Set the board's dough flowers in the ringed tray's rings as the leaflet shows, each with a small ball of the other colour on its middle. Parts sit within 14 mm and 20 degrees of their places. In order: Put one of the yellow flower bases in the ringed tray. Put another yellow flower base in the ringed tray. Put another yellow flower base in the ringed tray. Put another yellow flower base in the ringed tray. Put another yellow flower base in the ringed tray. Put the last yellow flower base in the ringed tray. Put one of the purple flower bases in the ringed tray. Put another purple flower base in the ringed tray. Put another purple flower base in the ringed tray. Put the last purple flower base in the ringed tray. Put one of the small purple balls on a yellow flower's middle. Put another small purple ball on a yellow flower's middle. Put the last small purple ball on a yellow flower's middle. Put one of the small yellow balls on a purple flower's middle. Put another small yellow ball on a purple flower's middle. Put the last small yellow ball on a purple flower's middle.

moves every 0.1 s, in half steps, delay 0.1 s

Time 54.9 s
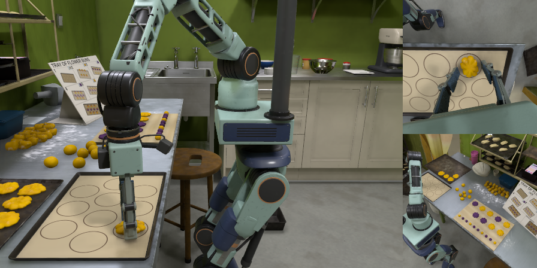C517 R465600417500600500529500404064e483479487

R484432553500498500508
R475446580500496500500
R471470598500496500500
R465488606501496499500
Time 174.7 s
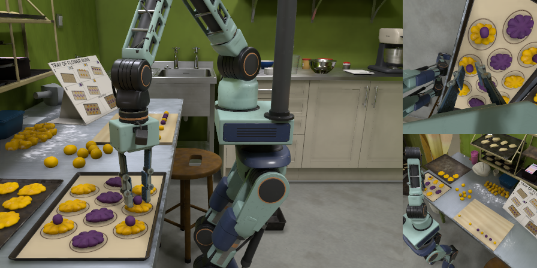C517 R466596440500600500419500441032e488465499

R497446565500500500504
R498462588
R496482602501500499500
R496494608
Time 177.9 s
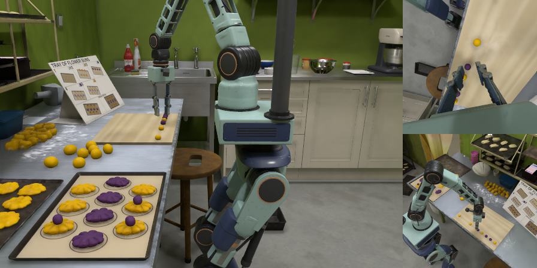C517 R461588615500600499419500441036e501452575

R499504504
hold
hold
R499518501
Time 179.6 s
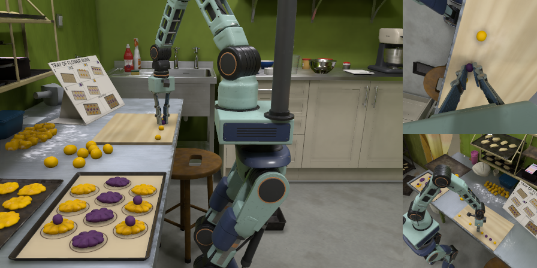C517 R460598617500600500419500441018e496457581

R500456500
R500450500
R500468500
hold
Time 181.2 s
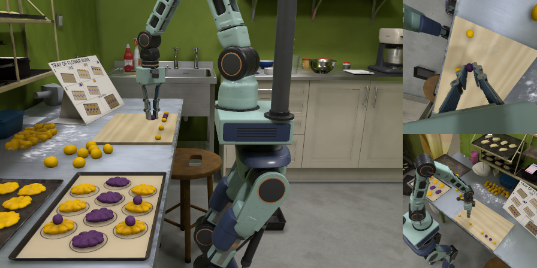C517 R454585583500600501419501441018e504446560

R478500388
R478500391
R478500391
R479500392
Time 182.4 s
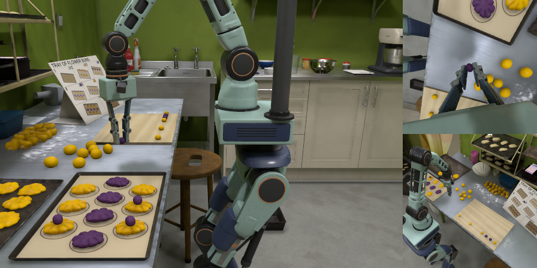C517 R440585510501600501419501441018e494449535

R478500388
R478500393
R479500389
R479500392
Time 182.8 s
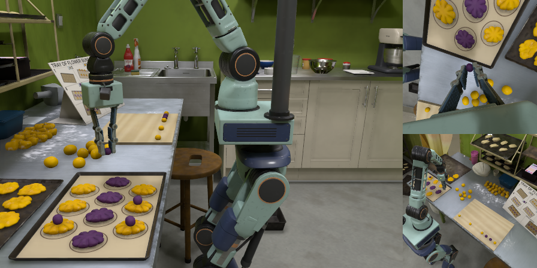C517 R435585486501600501419501441018e487454526

R478500391
R478502393
R478504391
R479510392
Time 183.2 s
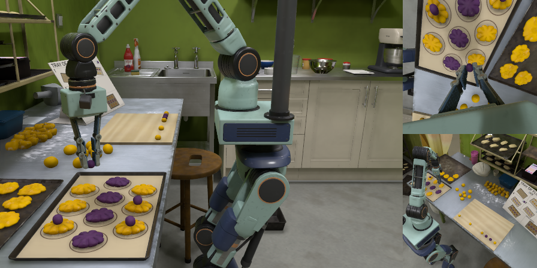C517 R431585462501600501419501441018e481462513

R480520395
R484536420
R489550444
R495546473
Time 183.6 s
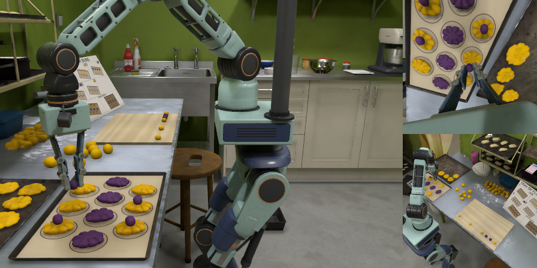C517 R427591442501600501419502441018e476474500

R498534493e487516496
R499518501
R499508501499500501514
hold
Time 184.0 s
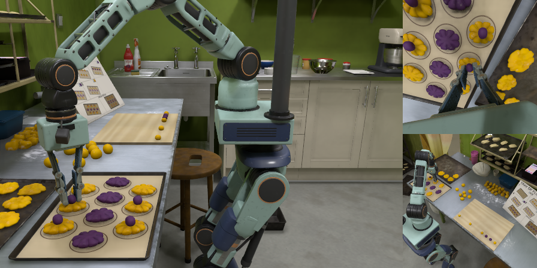C517 R426597440500600501419501441018e473480497

hold
hold
hold
hold
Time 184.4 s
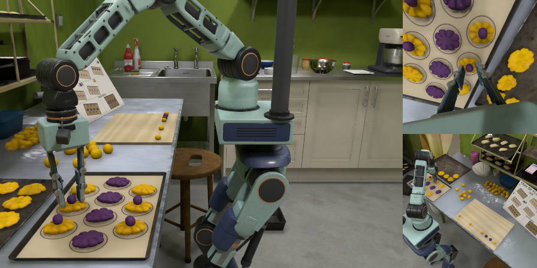C517 R427597440500600500419500441032e473479497

R500480500
R500460506
R506446532
R511448565500500500504
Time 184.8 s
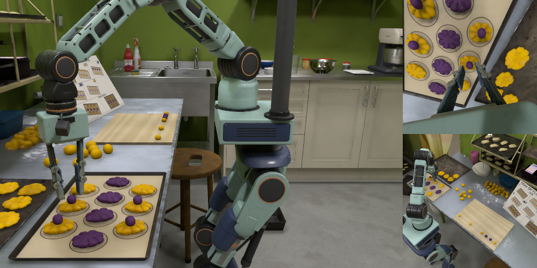C517 R427592441500600500419500441032e474477498

R514462589
R517482600
R519494607
R519498607
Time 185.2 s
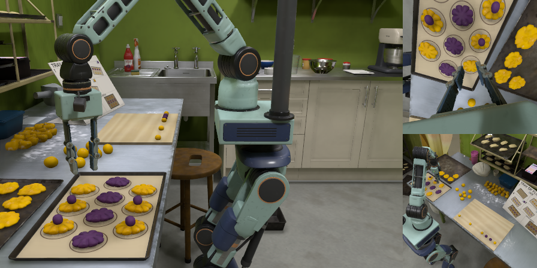C517 R430585461499600500419499441036e480464510

R519500607
R518500605
R518500608
R519500610e522474556
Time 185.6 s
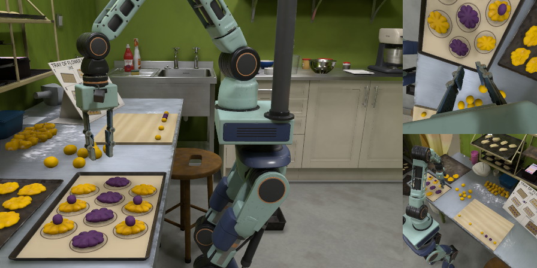C517 R434585484499600500419499441036e485456522

R519500610
R518500608
R518500605
R519500607
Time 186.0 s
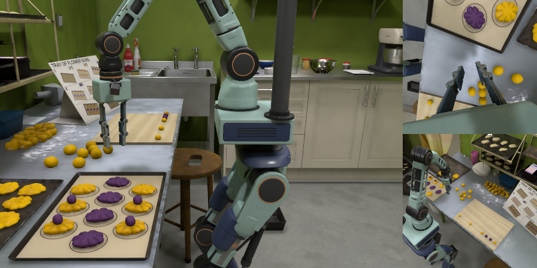C517 R438585508499600500419499441036e491450534

R519500607
R519500607
R518500608
R518500608
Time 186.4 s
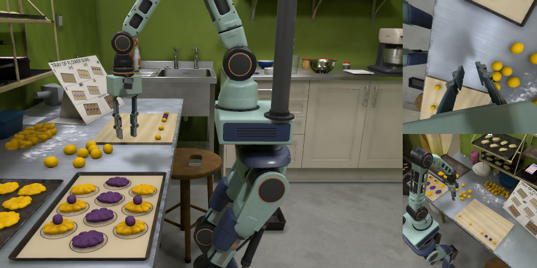C517 R442585531500600499419499441036e497447542

R518500608
R519500607
R519500610
R519500607
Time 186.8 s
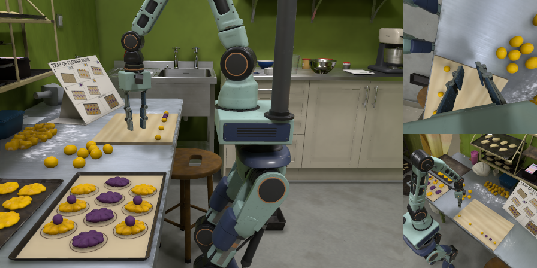C517 R446585555500600499419499441036e501446549

R518500605
R519500610
R519500610
R521500608
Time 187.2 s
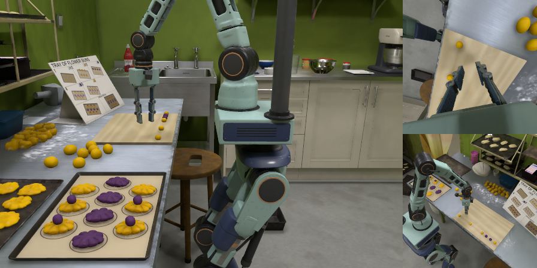C517 R450585578500600499419499441036e502446557

R521500608e502510545
R518500605e501512547
R518500608e498516547
R518500605e498516544
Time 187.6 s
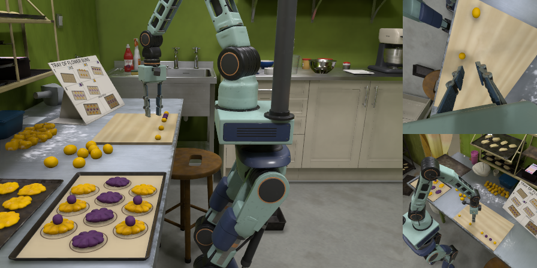C517 R454585602500600499419499441036e502449567

R521500608e497520548
R521504608e497522551
R519510604e497528554
R516516596e495530553
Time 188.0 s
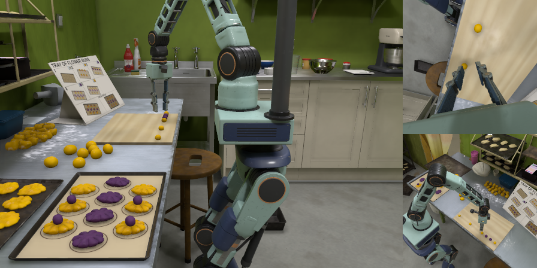C517 R458585625500600499419499441036e501453578

R512520570e493526543
R506522541503500500500
R502516518
hold
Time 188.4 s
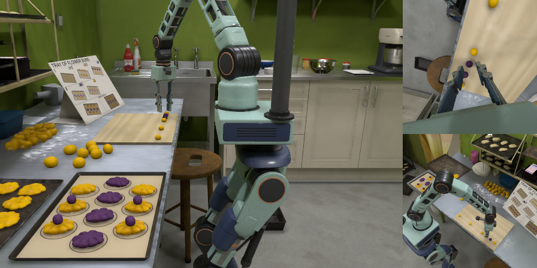C517 R460590638500600499419500441036e500459588

R500500500
hold
hold
hold
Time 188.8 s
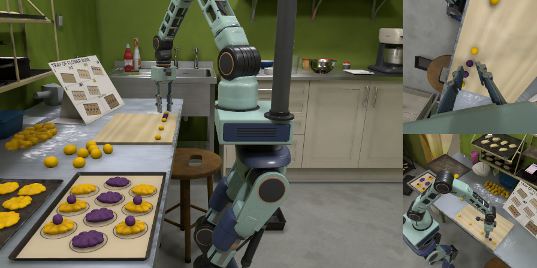C517 R460590639500600500419500441036e500460588

R498516496
R497534494
R498540496
R499532499500500500482
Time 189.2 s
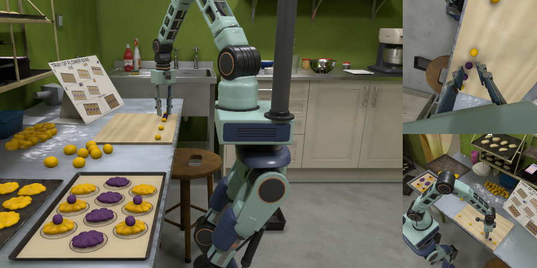C517 R460595638500600500419500441036e498461589

R500520500
R500510500
hold
hold
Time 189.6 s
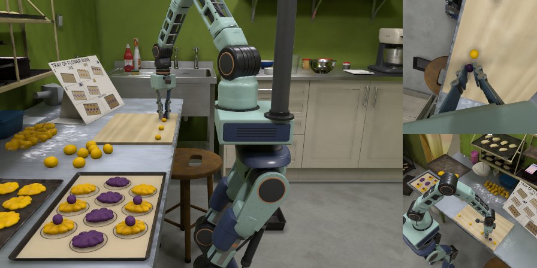C517 R460598638500600500419500441018e497463591

hold
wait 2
R500498500
R500486500
R500472500
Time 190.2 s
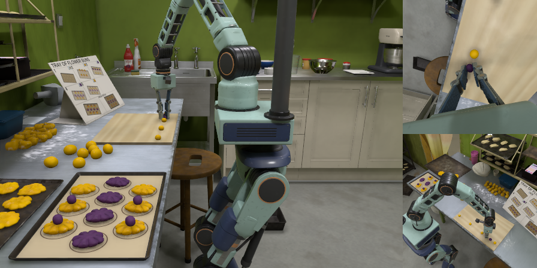C517 R460598638500600500419500441018e497463591

R500456500
R500450500
R500466500
hold
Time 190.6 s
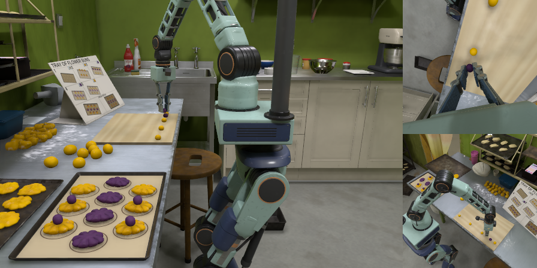C517 R460589638500600500419500441018e499459587

hold
hold
R501492484
R501482463
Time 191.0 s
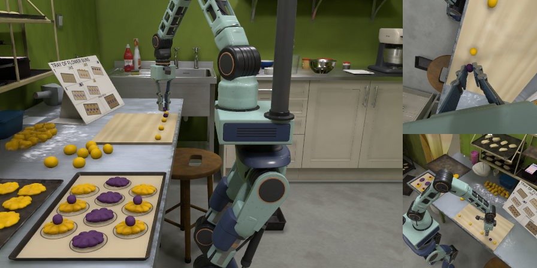C517 R460588637500600500419500441018e500459587

R501482431
R503488405
R504494392
R503496389
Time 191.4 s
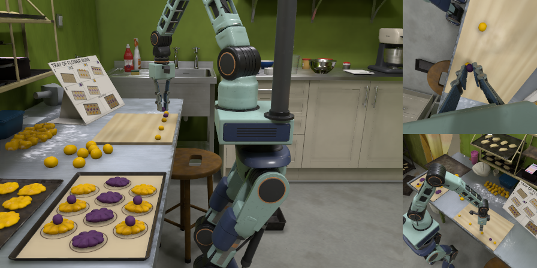C517 R460585621500600501419500441018e502453578

R501498390
R502500391
R502502391
R502500391
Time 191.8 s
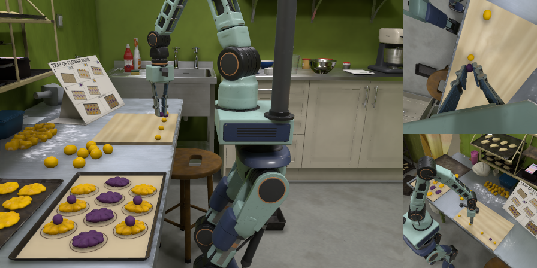C517 R461585597500600501419500441018e506447565

R501500390
R503500389
R503500389
R503500389
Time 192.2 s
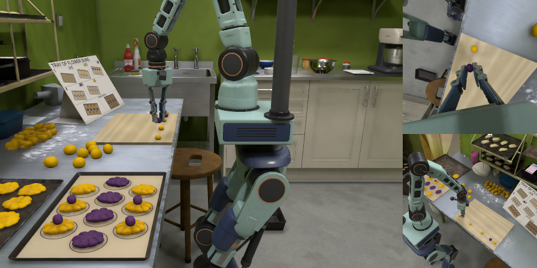C517 R462585573500600501419501441018e509444555

R502500391
R501500390
R502500388
R502502391
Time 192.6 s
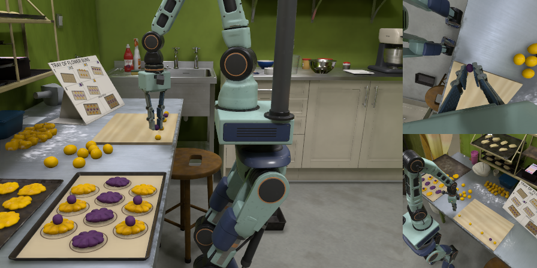C517 R463585549500600501419501441018e512442547

R502500391
R501500390
R501500390
R501500390
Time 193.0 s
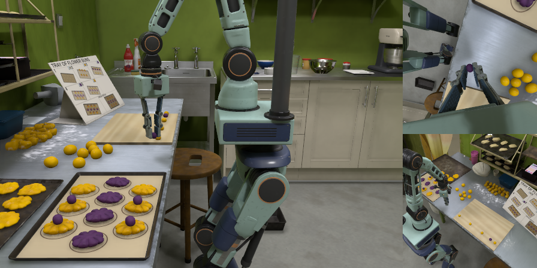C517 R463585526500600502419501441018e512442541

R501500390e472508480
R502500388
R501502390
R500502387496500499500
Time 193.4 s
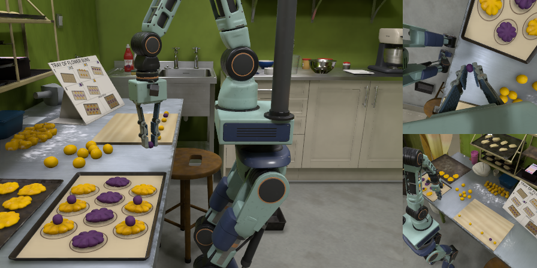C517 R464585502500600502419501441018e506444535

R502502391
R502504391
R504510392
R502520397
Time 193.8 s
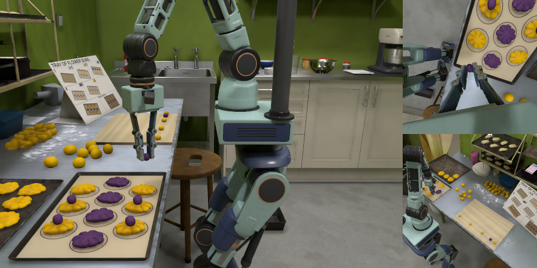C517 R465586478500600501419501441018e499448526

R502538421
R500550449
R499546475
R498534493
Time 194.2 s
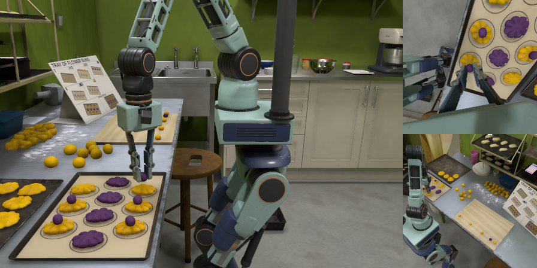C517 R465594462501600501419501441018e491456513

R500518500
R501508501499500501514
hold
hold
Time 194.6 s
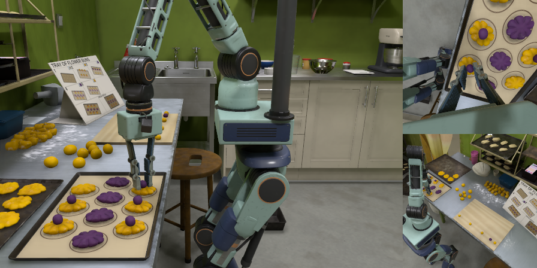C517 R465598462500600500419500441025e489458510

R499500501
hold
hold
hold
R500478500
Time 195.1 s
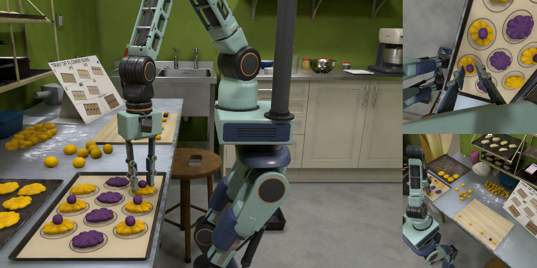C517 R465598462500600500419500441032e489458510

R500456506
R500444535
R499448572500500500504e534462566
R497462598
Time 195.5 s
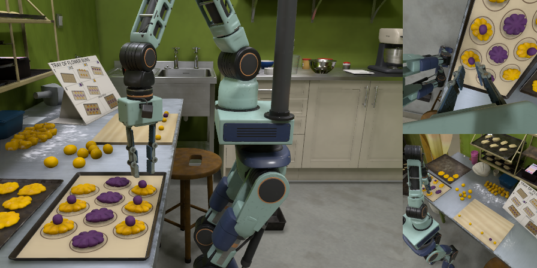C517 R465589467500600500419500441032e493453516

R498482609
R498494612
R497498613
R497500613
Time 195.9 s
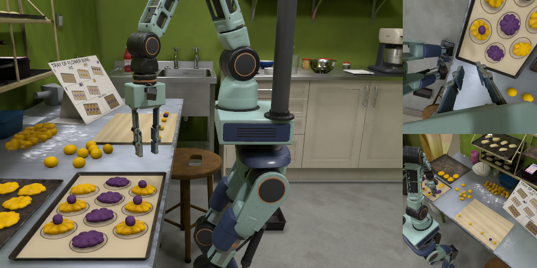C517 R464585491500600499419499441036e502446530

R498500612
R498500615
R497500616503500500500
R497500613
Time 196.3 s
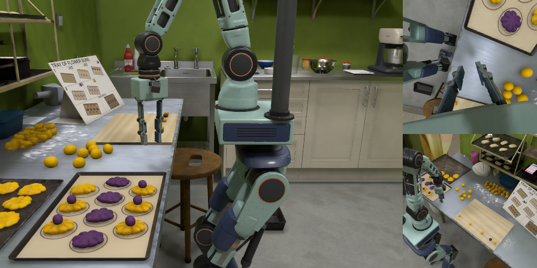C517 R464585516500600499419499441036e509443539

R495500615
R497500616
R497500616
R498500615
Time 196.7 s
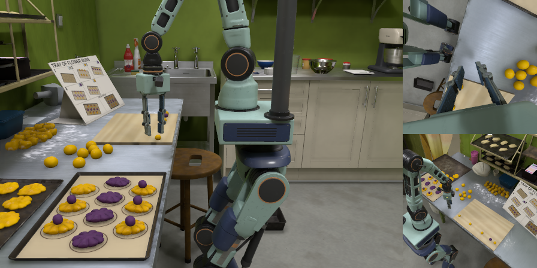C517 R463585541500600499419499441036e513442544

R498500615
R495500615
R496500618
R495500615504500498500
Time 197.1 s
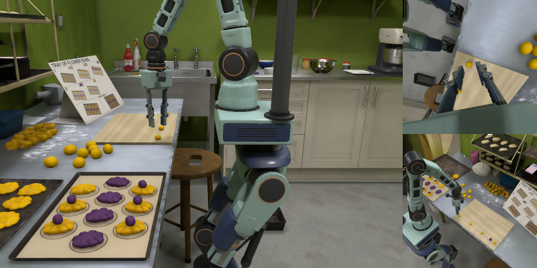C517 R462585566500600498419499441036e512443551

R497500616e484510545
R497500616
R498500615
R497500613
